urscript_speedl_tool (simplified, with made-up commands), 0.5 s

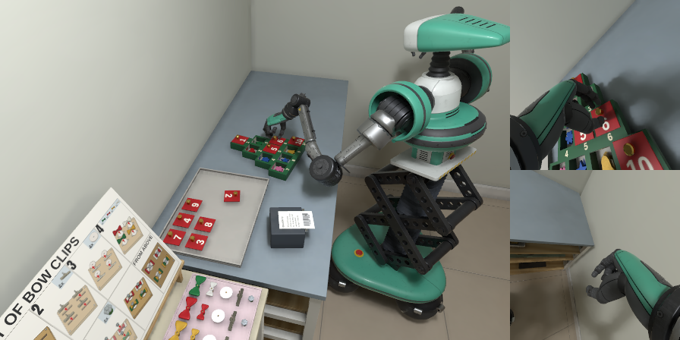R 765 623 1585, 0 100 0, -59 0 80, 10, tips 15 29 124, 15 65 126, 6 44 74, -10 40 66, -22 39 59. L 86 868 1274, -1 100 -2, 92 0 -38, 24, tips 15 -27 125, 24 -66 125, 6 -66 126, -10 -40 66, -22 -40 59. Base. Camera 928, 0 64 77, 100 0 0

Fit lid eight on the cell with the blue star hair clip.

right: speedl(in_tool([0.000, 0.000, 0.000, 0.00, 0.00, 0.00]), a=5)
right: rq_move(226)
right: set_thumb([0.000, 0.000, 0.000])
right: set_index([0.000, 0.000, 0.000])
right: set_middle([0.000, 0.000, 0.000])
right: set_ring([0.000, 0.000, 0.000])
right: set_little([0.000, 0.000, 0.000])
left: speedl(in_tool([-0.002, 0.001, -0.017, 0.00, 0.00, 0.00]), a=5)
left: rq_move(191)
left: set_thumb([0.000, 0.000, 0.000])
left: set_index([0.000, 0.000, 0.000])
left: set_middle([0.000, 0.000, 0.000])
left: set_ring([0.000, 0.000, 0.000])
left: set_little([0.002, 0.000, 0.002])
set_base([0.000, 0.000, 0.000])
